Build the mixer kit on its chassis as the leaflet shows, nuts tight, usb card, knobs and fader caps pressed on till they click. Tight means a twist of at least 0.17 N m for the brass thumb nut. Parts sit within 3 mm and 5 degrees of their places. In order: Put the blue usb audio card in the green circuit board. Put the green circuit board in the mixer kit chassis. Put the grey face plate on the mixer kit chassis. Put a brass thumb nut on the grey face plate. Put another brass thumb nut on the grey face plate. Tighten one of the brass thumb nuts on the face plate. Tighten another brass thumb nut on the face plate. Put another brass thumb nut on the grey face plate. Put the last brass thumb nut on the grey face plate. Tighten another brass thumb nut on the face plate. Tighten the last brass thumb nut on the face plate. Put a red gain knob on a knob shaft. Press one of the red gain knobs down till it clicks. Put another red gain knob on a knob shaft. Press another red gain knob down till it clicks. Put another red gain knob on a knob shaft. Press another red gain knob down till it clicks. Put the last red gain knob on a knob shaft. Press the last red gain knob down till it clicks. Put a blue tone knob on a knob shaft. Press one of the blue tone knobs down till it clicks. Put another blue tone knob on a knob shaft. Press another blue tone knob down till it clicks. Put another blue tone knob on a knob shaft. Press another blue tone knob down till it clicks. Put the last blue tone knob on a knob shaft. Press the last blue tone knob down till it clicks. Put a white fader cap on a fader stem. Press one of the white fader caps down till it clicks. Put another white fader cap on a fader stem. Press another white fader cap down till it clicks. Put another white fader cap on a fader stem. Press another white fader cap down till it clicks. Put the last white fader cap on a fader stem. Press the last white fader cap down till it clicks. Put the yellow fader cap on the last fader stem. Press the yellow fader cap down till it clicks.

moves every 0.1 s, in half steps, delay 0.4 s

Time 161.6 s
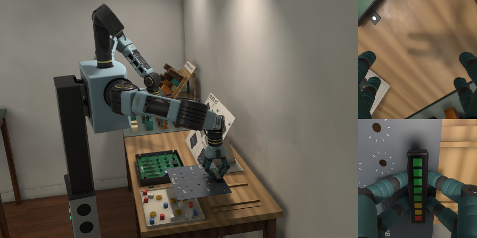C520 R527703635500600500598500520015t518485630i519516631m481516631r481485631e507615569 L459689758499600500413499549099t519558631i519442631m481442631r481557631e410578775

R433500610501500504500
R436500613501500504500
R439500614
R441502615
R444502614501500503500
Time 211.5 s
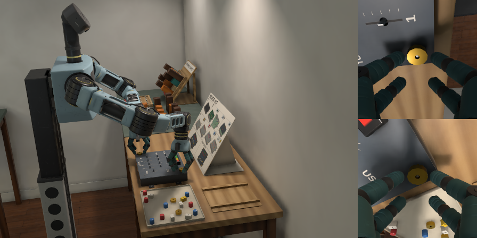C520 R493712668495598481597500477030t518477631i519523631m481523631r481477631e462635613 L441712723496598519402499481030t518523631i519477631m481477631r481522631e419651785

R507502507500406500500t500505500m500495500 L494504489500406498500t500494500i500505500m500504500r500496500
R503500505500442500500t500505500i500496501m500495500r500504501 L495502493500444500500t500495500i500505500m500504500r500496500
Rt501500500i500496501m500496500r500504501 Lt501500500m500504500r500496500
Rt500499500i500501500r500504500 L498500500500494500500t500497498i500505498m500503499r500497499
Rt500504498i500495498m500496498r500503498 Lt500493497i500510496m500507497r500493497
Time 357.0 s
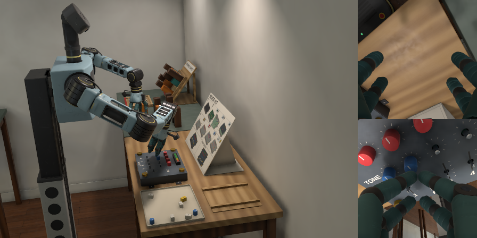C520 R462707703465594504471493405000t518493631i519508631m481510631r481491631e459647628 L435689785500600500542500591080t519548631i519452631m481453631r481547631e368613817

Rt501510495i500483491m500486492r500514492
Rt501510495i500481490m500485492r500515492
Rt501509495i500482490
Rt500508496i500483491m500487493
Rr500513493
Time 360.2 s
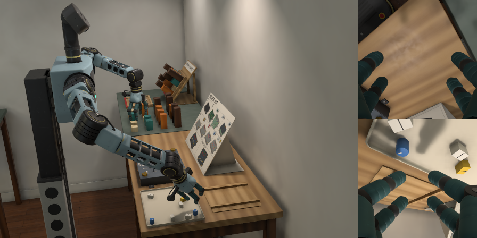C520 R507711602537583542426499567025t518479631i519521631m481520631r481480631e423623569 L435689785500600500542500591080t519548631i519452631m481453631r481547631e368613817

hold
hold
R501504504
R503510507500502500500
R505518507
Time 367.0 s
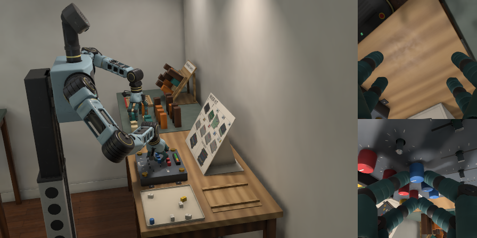C520 R468710697511583555402500520012t519485630i519514631m481506628r481494628e440652595 L435689785500600500542500591080t519548631i519452631m481453631r481547631e369613817

hold
hold
Ri500503500m500506502r500493502
Ri500502500m500507503r500492503
Rm500507503
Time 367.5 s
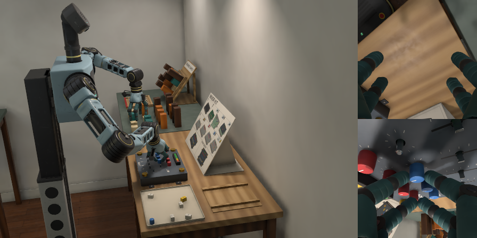C520 R468710697511583555402500520017t519483630i519516632m481508628r481492628e440652595 L435689785500600500542500591080t519548631i519452631m481453631r481547631e369613817

Rt500500501m500505502r500495502
R498494498
R498484498m500502500r500498500
R499478496
R498476498m500501500r500499500
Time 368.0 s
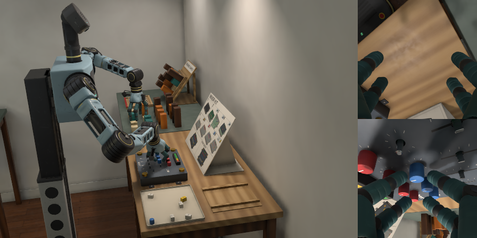C520 R468710697511583555402500520022t519481630i519520631m481516630r481484630e440652595 L435689785500600500542500591080t519548631i519452631m481453631r481547631e369613817

R498482498t500506500i500494500m500495500r500505500
R494488499m500495500r500505500
R492492498t500506500i500494500m500495500r500505500
R490496500t500506500i500494500m500495500r500505500
R492498498t500506500i500494500m500495500r500505500
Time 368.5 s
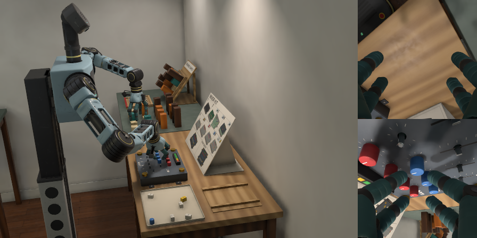C520 R468707697511583555402500520023t519481631i519520631m481519631r481481631e440651594 L435689785500600500542500591080t519548631i519452631m481453631r481547631e369613817

R492500498t500506500i500494500m500495500r500505500
R494502499t500506500i500494500m500495500r500505500
R496504499i500494500m500495500r500505500
R498508500m500495500r500505500
R498512500t500504498i500494497m500496498r500504498
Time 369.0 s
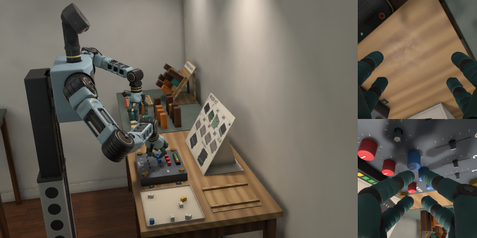C520 R467706697511583555402500520005t519490631i519511631m481512631r481488631e440651594 L435689785500600500542500591080t519548631i519452631m481453631r481547631e369613817

R498514500i500493497m500496498r500504498
R496514499t500506497i500490495m500493496r500507496
R496516499t500511495i500482491m500485493r500515493
Rt501512495i500481490m500484492r500516492
Rt501510495i500482490
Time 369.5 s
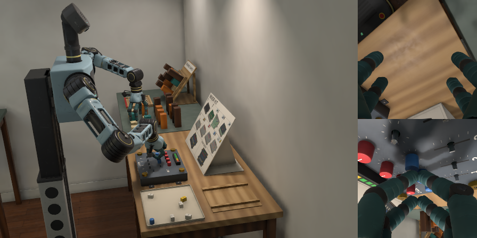C520 R466707697511582555402500520000t518495632i519507632m481507631r481493631e440651594 L435689785500600500542500591080t519548631i519452631m481453631r481547631e369613817

Rm500485492r500515492
Rt501509495i500483490m500486492r500514492
Rt501508495
R496506499i500484491m500487492r500513492
R496496497t501507496i500485492
R496488491500498500500i500486492m500488493r500512493
R496482477500492500500t501503499i500494497m500496498r500504498
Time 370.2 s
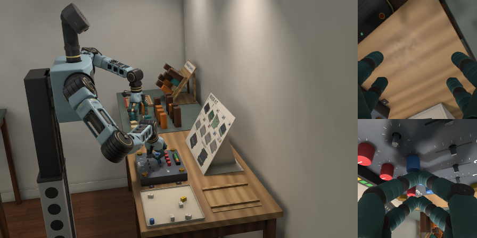C520 R467708697512583555402501520000t517496630i519506631m481505630r481495630e439652594 L435689785500600500542500591080t519548631i519452631m481453631r481547631e369613817

R497484453498482500500t501500500i500498499m500500499r500500499
R498490420496470501500
R498496389492458500500t500499500i500499499m500500499r500500499
R498498369492452500500t500493501i500506500m500506501r500494501
R497500361492448500500t500486501i500514501m500513502r500487502
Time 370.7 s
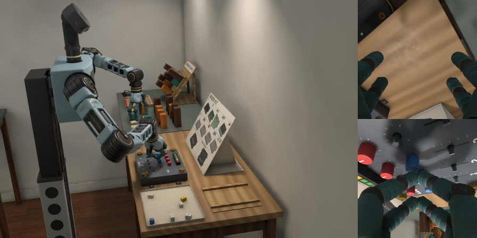C520 R466706696511583555402500518000t518495630i519506631m481506630r481494630e439651592 L435689785500600500542500591080t519548631i519452631m481453631r481547631e369613817

R498500357492446500500t500485501i500516501m500514502r500486502
R496500356490444500500t500491500i500511500m500510501r500490501
R496500356490444498500i500505500
R496500356491444496500i500501500m500501500r500499500
R497500354491444496500t500501500i500499500
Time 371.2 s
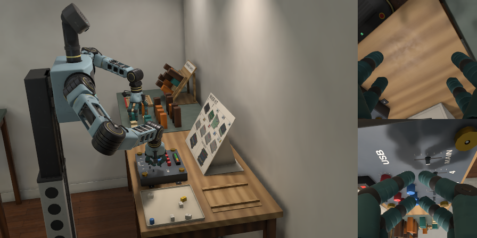C520 R465705672494586551401501487008t518487631i519511631m481512630r481488630e434636579 L435689785500600500542500591080t519548631i519452631m481453631r481547631e369613817

R495500352491444496500m500499500r500501500
R495500352493444496500
R495502352493444495500t500501500i500499500
R495504352493446495500t500501500i500499500
R495516354491446492500
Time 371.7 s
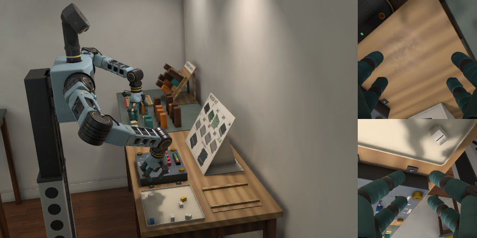C520 R465705639477589538415501447027t518478631i519522631m481521631r481479631e426624571 L435689785500600500542500591080t519548631i519452631m481453631r481547631e369613817

R495532360493448493500t500501500i500499500m500499500r500501500
R495544381493456495500i500499500
R495542411495468497500
R497530446496480497500
R497516475
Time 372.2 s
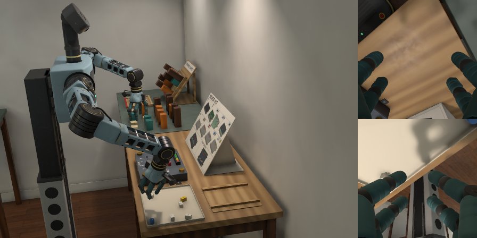C520 R464707605468592522445501416024t518480631i519520631m481520631r481480631e421616567 L435689785500600500542500591080t519548631i519452631m481453631r481547631e369613817

R498504491498496498500
hold
hold
hold
hold
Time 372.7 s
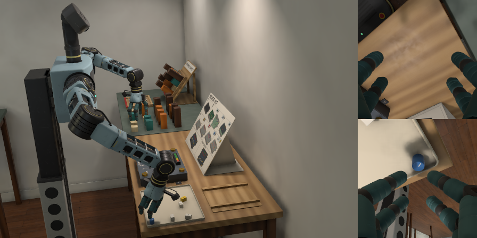C520 R464714586467594512466500406023t518480631i519520631m481519631r481481631e421618568 L435689785500600500542500591080t519548631i519452631m481453631r481547631e369613817

hold
R498500502
hold
R498500502
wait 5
Re498506502
hold
Re498506502
Re498506502
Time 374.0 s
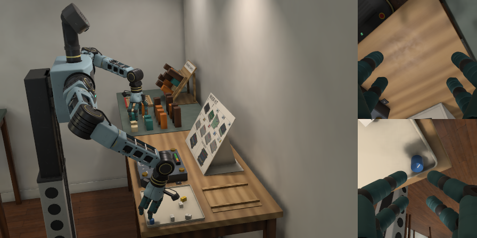C520 R464715586468594512467500406023t518480631i519520631m481519631r481481631e421617568 L435689785500600500542500591080t519548631i519452631m481453631r481547631e369613817

Re494510501
Re484526499
Re478536500
R498500500e473546501
Re466560505
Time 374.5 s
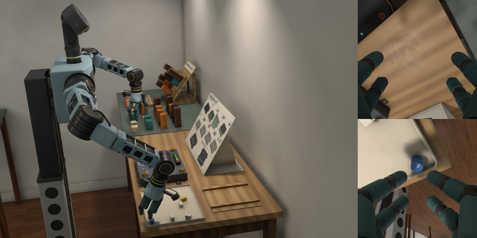C520 R464715586468594512467500406023t518480631i519520631m481519631r481481631e420618567 L435689785500600500542500591080t519548631i519452631m481453631r481547631e368614817

Re459578512
R496498497e457586520
Re470564518
hold
hold
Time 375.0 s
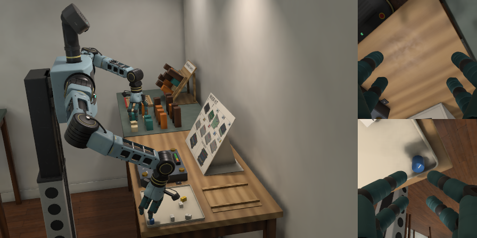C520 R464715587467594512467500406023t518480631i519519631m481519631r481481631e416626568 L435689785500600500542500591080t519548631i519452631m481453631r481547631e369613817

hold
hold
hold
R496504501
R491510502500498500500
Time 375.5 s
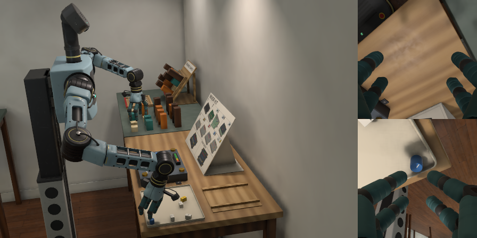C520 R464715586468594512466500406023t518480631i519519631m481519631r481481631e410638570 L435689785500600500542500591080t519548631i519452631m481453631r481547631e369613817

R491516504
R493520503
R496522501
R496520501
R498514502
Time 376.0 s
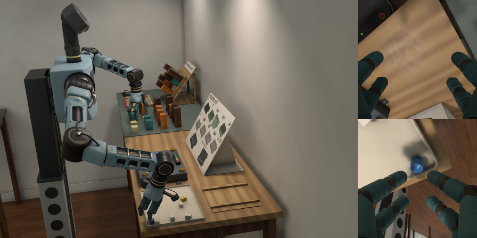C520 R463716586467594512467500406023t518480631i519519631m481519631r481481631e410638571 L435689785500600500542500591080t519548631i519452631m481453631r481547631e369613817

R498508500t500505500i500495500m500495500r500505500
hold
Rt500505500i500495500m500495500r500505500
Rt500501499i500498499m500498499r500502499
Rt500504498i500492497m500493497r500507497
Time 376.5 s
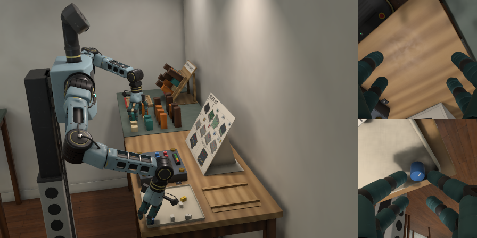C520 R463720587467594511467500405023t518481631i519519631m481519631r481481631e410640572 L435689785500600500542500591080t519548631i519452631m481453631r481547631e369613817

Rt500508497i500486495m500488495r500512495
Rt500510496i500484493m500486494r500514494
hold
Rt500510497i500485494m500492497
hold
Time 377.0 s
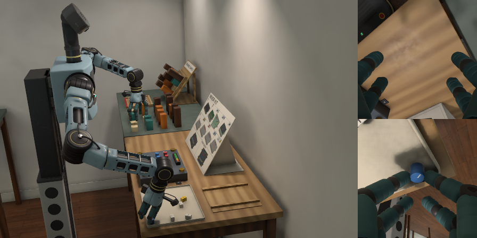C520 R463720587467594511467500405013t518485630i519515631m481512630r481488630e410641572 L435689785500600500542500591080t519548631i519452631m481453631r481547631e369613817

R498496502
R497484504500498500500
R498468510500496500500
R500442531500490500500
R501424557500482500500
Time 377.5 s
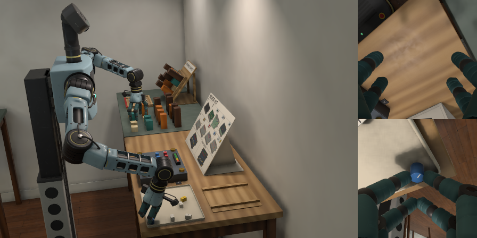C520 R463720587467594511467500405011t518486630i519514631m481506628r481494628e410641572 L435689785500600500542500591080t519548631i519452631m481453631r481547631e369613817

R500428590500472500500e519488498
R500446614500464500500e532516513
R501470629502460500500e545548531
R503486635502458500500e556560544
R505496638502458500500e569556553
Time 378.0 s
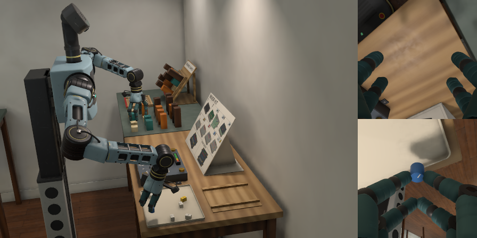C520 R463710594467594508475500403011t518486631i519514631m481506628r481494628e410636570 L435689785500600500542500591080t519548631i519452631m481453631r481547631e369613817

R505498638502458500500e580544559
R503498637502458500500e585536566
R503498637502456500500e589528575
R503498637502456498500e591518584
R505498636502458498500e592508592
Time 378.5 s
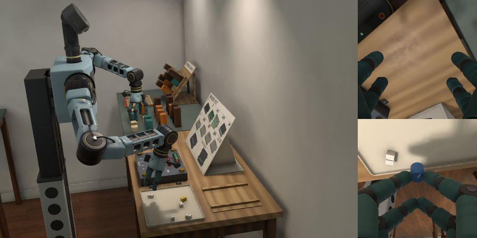C520 R463705623465594497507499400011t518486631i519514631m481506628r481494628e420645576 L435689785500600500542500591080t519548631i519452631m481453631r481547631e369613817

R505498636502458498500e590496600
R506498634502458500500e587486607
R505498627502460498500e580474610
R503498615502464498500e569464606
R503498586502472498500e551464584
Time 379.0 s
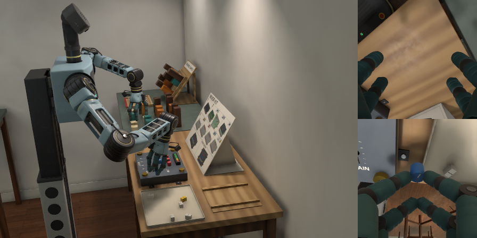C520 R465705654468594486540500409011t518486631i519514631m481506628r481494628e441651594 L435689785500600500542500591080t519548631i519452631m481453631r481547631e369613817

R501498557502482498500e529476557
R500498529
hold
hold
hold
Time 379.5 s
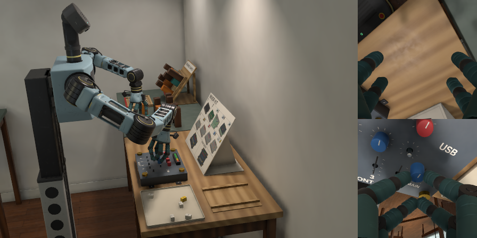C520 R466705680473594477565499424011t518486631i519514631m481506628r481494628e458645618 L435690785500600500542500591080t519548631i519452631m481453631r481547631e368613817

hold
hold
hold
R497500495
hold
hold
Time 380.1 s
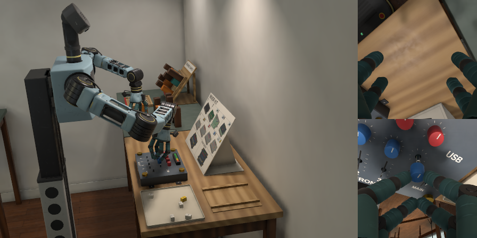C520 R466704683474594477566500425011t518486631i519514631m481506628r481494628e459644622 L435689785500600500542500591080t519548631i519452631m481453631r481547631e368613817

hold
R498500498
R498504498
R498508498
R499512496500502500500
R499512496502504498500
R498510498
